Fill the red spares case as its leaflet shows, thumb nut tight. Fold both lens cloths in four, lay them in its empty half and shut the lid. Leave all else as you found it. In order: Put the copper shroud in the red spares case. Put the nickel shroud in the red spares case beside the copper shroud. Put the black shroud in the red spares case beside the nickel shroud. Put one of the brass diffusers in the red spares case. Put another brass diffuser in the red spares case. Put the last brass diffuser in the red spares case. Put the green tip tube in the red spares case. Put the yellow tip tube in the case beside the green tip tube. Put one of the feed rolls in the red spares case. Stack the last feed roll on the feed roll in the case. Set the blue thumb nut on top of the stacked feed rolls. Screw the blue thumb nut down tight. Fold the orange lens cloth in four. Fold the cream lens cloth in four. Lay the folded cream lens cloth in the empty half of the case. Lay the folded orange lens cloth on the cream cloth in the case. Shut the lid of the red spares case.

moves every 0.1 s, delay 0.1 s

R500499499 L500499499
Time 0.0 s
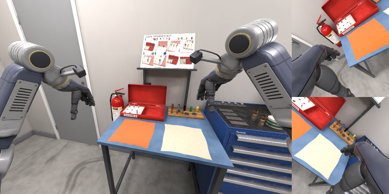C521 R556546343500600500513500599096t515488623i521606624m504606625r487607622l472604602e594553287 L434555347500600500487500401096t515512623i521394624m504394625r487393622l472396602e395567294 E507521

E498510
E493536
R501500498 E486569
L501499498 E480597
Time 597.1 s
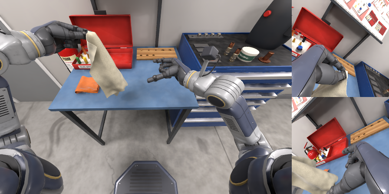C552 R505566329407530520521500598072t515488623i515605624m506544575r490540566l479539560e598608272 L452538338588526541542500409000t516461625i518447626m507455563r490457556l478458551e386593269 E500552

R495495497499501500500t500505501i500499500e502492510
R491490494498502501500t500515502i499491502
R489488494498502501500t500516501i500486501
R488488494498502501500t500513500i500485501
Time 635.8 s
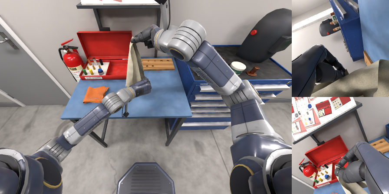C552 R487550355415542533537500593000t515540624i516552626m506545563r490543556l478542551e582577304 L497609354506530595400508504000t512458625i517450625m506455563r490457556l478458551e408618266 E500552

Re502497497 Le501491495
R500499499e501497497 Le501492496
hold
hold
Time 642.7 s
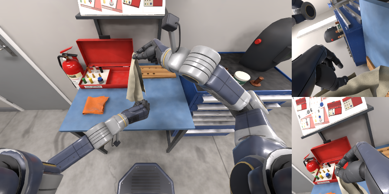C552 R489556338415547523519487597000t515540624i516552626m506545563r490543556l478542551e591583297 L493610319514530594401506513011t515472625i515435625m506456575r490460566l478460559e393612239 E500552

R502498500508488494500 L487500492500505500500
R502498500507488494500 L488500492500505501500
R502499501507488494500 L488500492500506501500
R501499502508488494500 L487500493500506501500
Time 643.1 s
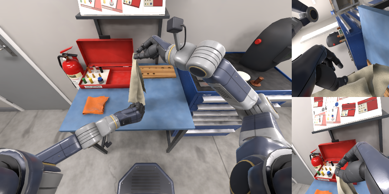C552 R490556338416552514502477597000t514540624i516552626m506545563r490543556l478542551e595582295 L488610317521531593402506520011t515472625i515435625m506456575r490460566l478460559e384602239 E500552

R501498501508488494500 L487500493500506501500
R501498501507488493500 L488500492500506501500
R501498501507488493500e506491499 L488500492500506501500
R501499501508488494500 L487500493500505501500
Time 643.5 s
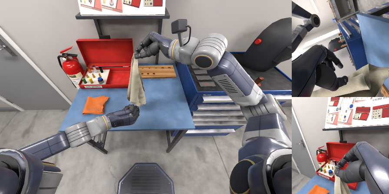C552 R490556339420560504479466592000t514540624i516552626m506545563r490543556l478542551e599579293 L482611313530531590405505530011t515472625i515435625m506456575r490460566l478460559e374580239 E500552

R501498501508488494500 L488500493500505501500
R501498500507487494500 L488500492500506500500
R501498500507487494500 L487501492500506500500
R501499500508488494500 L487501493500505501500e498464506
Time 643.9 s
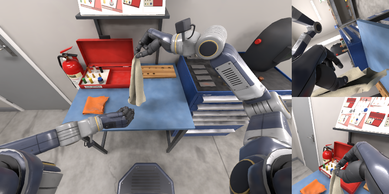C552 R491556340425566498461460583000t514540624i516552626m506545563r490543556l478542551e598578294 L477611310536532588407504537011t515472625i515435625m506456575r490460566l478460559e371568240 E500552

R501499500508488494500 L491500495500504501500e499473505
R501499500507488494500 L496500497e499486503
R501498500507488494500 L498499499e500495501
R501498500508488493500 L498499499e501496502
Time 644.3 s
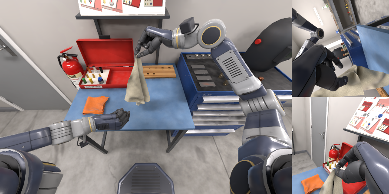C552 R491555340434574492442455568000t514540624i516552626m506545563r490543556l478542551e595577297 L473611308541532585409503542011t515472625i515435625m506456575r490460566l478460559e371556241 E500552

R500499500508488493500 L498499499500501500500e500496501
R500499500507488494500 L498500498
R501499500507488494500 L498500499
R501498499508488494500 L498500499
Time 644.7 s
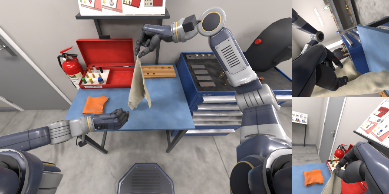C552 R491556341442581489428455553000t514540624i516552626m506545563r490543556l478542551e592575300 L472611308542532585410504543011t515472625i515435625m506456575r490460566l478460559e371555240 E500552

R501499499508488493500 L498499499
R501499500507488493500 L498499498500501501500
R501498500507488494500 L498500499
R501499499507488494500e491486507 L498500499500501500500
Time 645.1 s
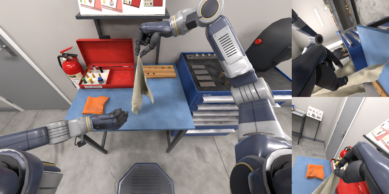C552 R492556341452587489416458533000t514540624i516552626m506545563r490543556l478542551e587571303 L471611308542533585410503544011t515472625i515435625m506456575r490460566l478460559e371553240 E500552

R500499499507488493500 L498500499
R501499499508488493500 L498499498
R501499499508488494500 L498499498
R501499499507488494500 L498499498500501500500
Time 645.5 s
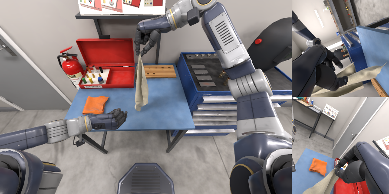C552 R493555341464593492407465510000t514541624i516552626m506545563r490543556l478542551e581564307 L470611308543533584410503544011t515472625i515435625m506456575r490460566l478460559e371551240 E500552

R500499499507488494500 L498500499
R500499499507489494500 L498500499
R501499499505492496500
R501499499502497498500
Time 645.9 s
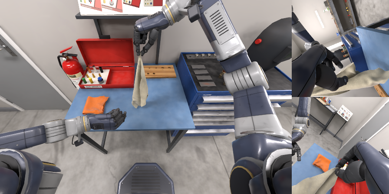C552 R493555342472596496404472492000t513541624i516552626m506545563r490543556l478542551e577560309 L469611308544533584411503545011t515472625i515435625m506456575r490460566l478460559e372550240 E500552

hold
hold
hold
hold
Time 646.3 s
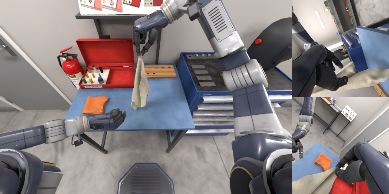C552 R493555342474597497404474489000t513541624i516552626m506545563r490543556l478542551e576559309 L469611308544533584411503545011t515472625i515435625m506456575r490460566l478460559e372550240 E500552

hold
hold
hold
hold
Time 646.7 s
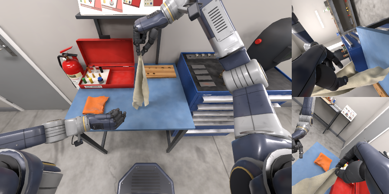C552 R493555342474597497404474489000t513541624i516552626m506545563r490543556l478542551e576559309 L469611308544533584411503545011t515472625i515435625m506456575r490460566l478460559e372550240 E500552

hold
hold
hold
hold
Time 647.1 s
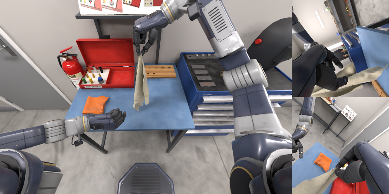C552 R493555342474597497404474489000t513541624i516552626m506545563r490543556l478542551e576559309 L469611308544533584411503545011t515472625i515435625m506456575r490460566l478460559e372550240 E500552

hold
hold
hold
hold
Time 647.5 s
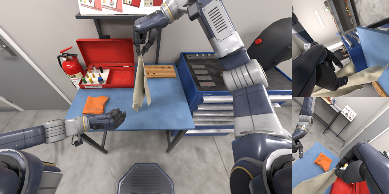C552 R493555342474597497404474489000t513541624i516552626m506545563r490543556l478542551e576559309 L469611308544533584411503545011t515472625i515435625m506456575r490460566l478460559e372550240 E500552

hold
hold
hold
hold
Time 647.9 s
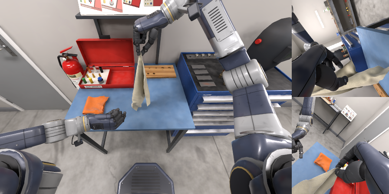C552 R493555342474597497404474489000t513541624i516552626m506545563r490543556l478542551e576559309 L469611308544533584411503545011t515472625i515435625m506456575r490460566l478460559e372550240 E500552

hold
hold
hold
hold
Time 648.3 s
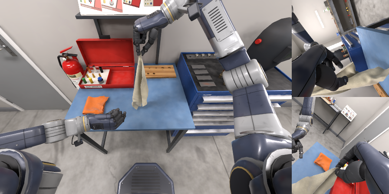C552 R493555342474597497404474489000t513541624i516552626m506545563r490543556l478542551e576559309 L469611308544533584411503545011t515472625i515435625m506456575r490460566l478460559e372550240 E500552

hold
hold
hold
hold
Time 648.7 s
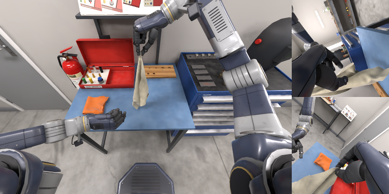C552 R493555342474597497404474489000t513541624i516552626m506545563r490543556l478542551e576559309 L469611308544533584411503545011t515472625i515435625m506456575r490460566l478460559e372550240 E500552

hold
hold
hold
hold
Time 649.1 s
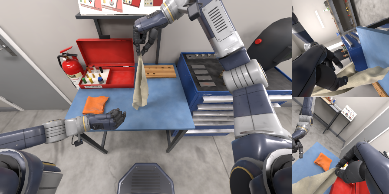C552 R493555342474597497404474489000t513541624i516552626m506545563r490543556l478542551e576559309 L469611308544533584411503545011t515472625i515435625m506456575r490460566l478460559e372550240 E500552

hold
hold
hold
hold
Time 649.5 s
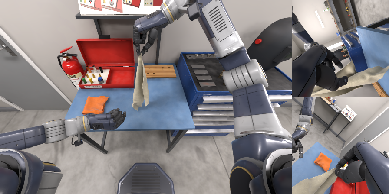C552 R493555342474597497404474489000t513541624i516552626m506545563r490543556l478542551e576559309 L469611308544533584411503545011t515472625i515435625m506456575r490460566l478460559e372550240 E500552

hold
hold
hold
hold
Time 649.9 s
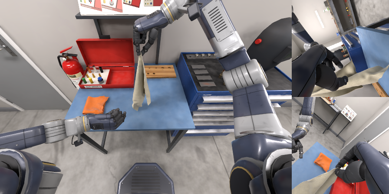C552 R493555342474597497404474489000t513541624i516552626m506545563r490543556l478542551e576559309 L469611308544533584411503545011t515472625i515435625m506456575r490460566l478460559e372550240 E500552

hold
hold
hold
hold
hold
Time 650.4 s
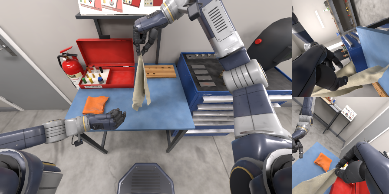C552 R493555342474597497404474489000t513541624i516552626m506545563r490543556l478542551e576559309 L469611308544533584411503545011t515472625i515435625m506456575r490460566l478460559e372550240 E500552

hold
hold
hold
hold
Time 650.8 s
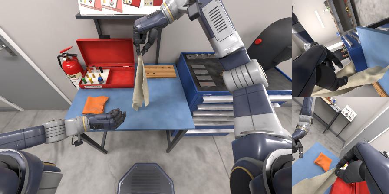C552 R493555342474597497404474489000t513541624i516552626m506545563r490543556l478542551e576559309 L469611308544533584411503545011t515472625i515435625m506456575r490460566l478460559e372550240 E500552

hold
hold
hold
hold
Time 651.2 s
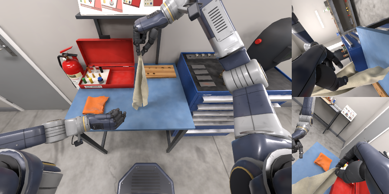C552 R493555342474597497404474489000t513541624i516552626m506545563r490543556l478542551e576559309 L469611308544533584411503545011t515472625i515435625m506456575r490460566l478460559e372550240 E500552

hold
hold
hold
hold
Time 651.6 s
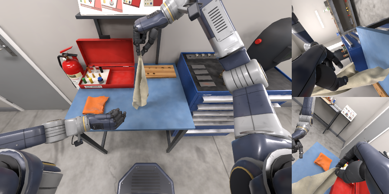C552 R493555342474597497404474489000t513541624i516552626m506545563r490543556l478542551e576559309 L469611308544533584411503545011t515472625i515435625m506456575r490460566l478460559e372550240 E500552

hold
hold
hold
hold
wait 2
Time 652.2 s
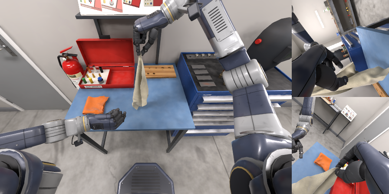C552 R493555342474597497404474489000t513541624i516552626m506545563r490543556l478542551e576559309 L469611308544533584411503545011t515472625i515435625m506456575r490460566l478460559e372550240 E500552

hold
hold
hold
hold
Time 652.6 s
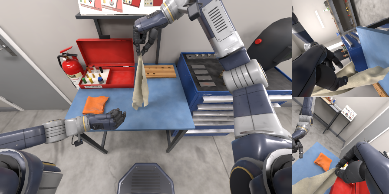C552 R493555342474597497404474489000t513541624i516552626m506545563r490543556l478542551e576559309 L469611308544533584411503545011t515472625i515435625m506456575r490460566l478460559e372550240 E500552

hold
hold
hold
hold
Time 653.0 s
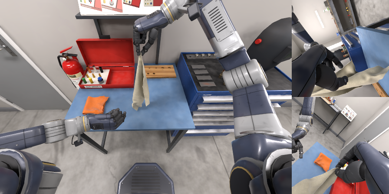C552 R493555342474597497404474489000t513541624i516552626m506545563r490543556l478542551e576559309 L469611308544533584411503545011t515472625i515435625m506456575r490460566l478460559e372550240 E500552

hold
hold
hold
hold
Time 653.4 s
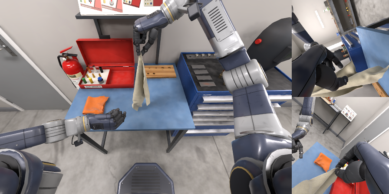C552 R493555342474597497404474489000t513541624i516552626m506545563r490543556l478542551e576559309 L469611308544533584411503545011t515472625i515435625m506456575r490460566l478460559e372550240 E500552

hold
hold
L506501502500503499500
L512503505500506498500
L514504507500507497500
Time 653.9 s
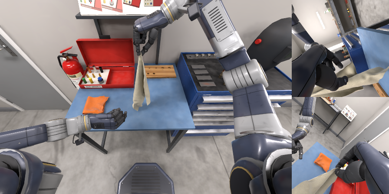C552 R493555342474597497404474489000t513541624i516552626m506545563r490543556l478542551e576559309 L471611309546532582412504548011t515472625i515435625m506456575r490460566l478460559e372550242 E500552

L514503506500507497500
L514503505500507497500
L514503505500507497500
L514503506500507497500
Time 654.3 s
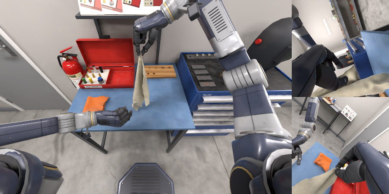C552 R493555342474597497404474489000t513541624i516552626m506545563r490543556l478542551e576559309 L477613311556530577418508557011t515472625i515435625m506456575r490460566l478460559e373553252 E500552

L514504506500507497500
L514504506500507497500
L514503506500507497500
L514503506500507497500
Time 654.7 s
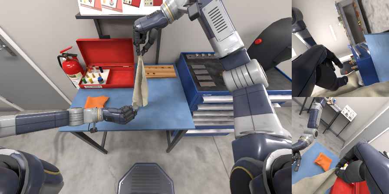C552 R493555342474597497404474489000t513541624i516552626m506545563r490543556l478542551e576559309 L484615315567527569426513566011t515472625i515435625m506456575r490460566l478460559e376558265 E500552

L513504506500506497500e510506524
L508502503500504498500
hold
hold
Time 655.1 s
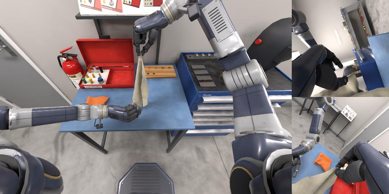C552 R493555342474597497404474489000t513541624i516552626m506545563r490543556l478542551e576559309 L487616316572525565431515571011t515472625i515435625m506456575r490460566l478460559e379559271 E500552

hold
R501499498
hold
L500500500
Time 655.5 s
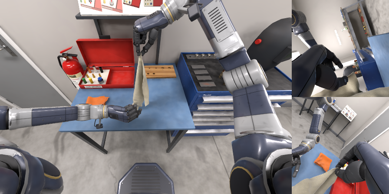C552 R493555341474597497404474489000t513541624i516552626m506545563r490543556l478542551e576559309 L487616316572525565431515571011t515472625i515435625m506456575r490460566l478460559e379559272 E500552

hold
hold
hold
hold
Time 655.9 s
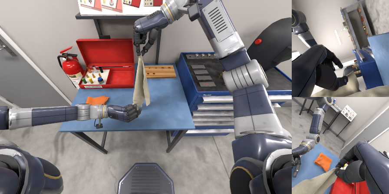C552 R493555341474597497404474489000t513541624i516552626m506545563r490543556l478542551e576559309 L487616316572525565431515571011t515472625i515435625m506456575r490460566l478460559e379559272 E500552

hold
hold
hold
hold
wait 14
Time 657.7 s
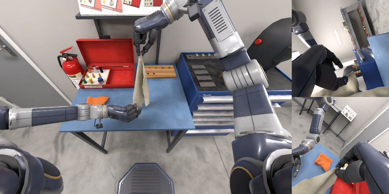C552 R493555341474597497404474489000t513541624i516552626m506545563r490543556l478542551e576559309 L487616316572525565431515571011t515472625i515435625m506456575r490460566l478460559e379559271 E500552

hold
hold
hold
hold
